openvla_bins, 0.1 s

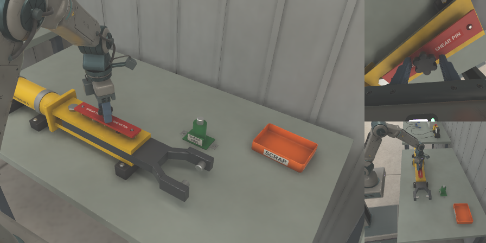R -220 -27 1000, -2 78 63, 42 58 -70, 53. Base. Camera 764, 3 -78 -63

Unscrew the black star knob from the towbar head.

128 128 128 127 159 154 122 128 128 128
